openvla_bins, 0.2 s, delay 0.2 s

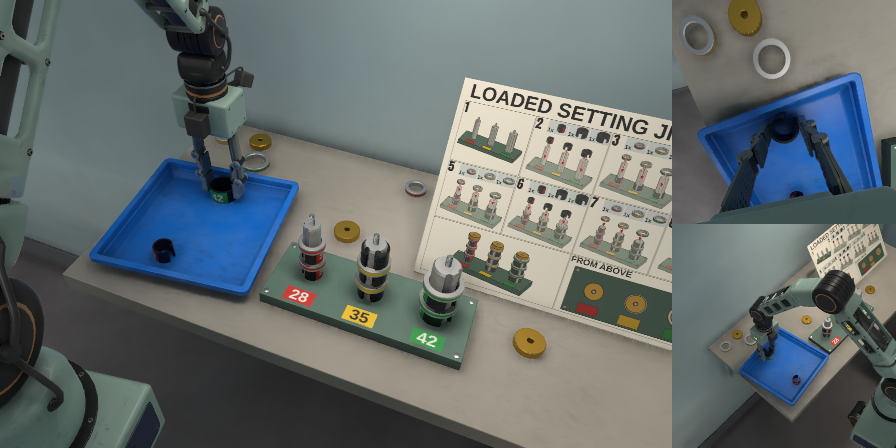R -200 -75 957, -2 71 70, 94 25 -23, 47. Base. Camera 653, 2 -72 -70

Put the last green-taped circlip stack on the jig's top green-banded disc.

129 123 123 128 128 128 69 128 128 128
